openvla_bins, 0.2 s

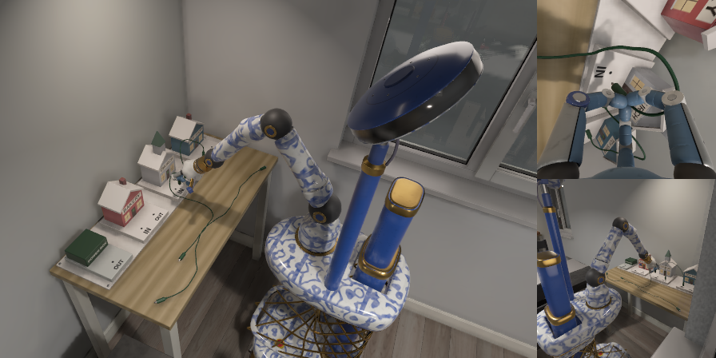R -362 -3 1653, -67 29 69, -59 -77 -24, 1, tips 0 -7 131, 8 3 133, -9 3 134. Base. Camera 1277, 9 -72 -68

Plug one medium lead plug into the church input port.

118 134 138 128 128 128 0 128 128 128 128 128 128 128 128 128 128 128 128
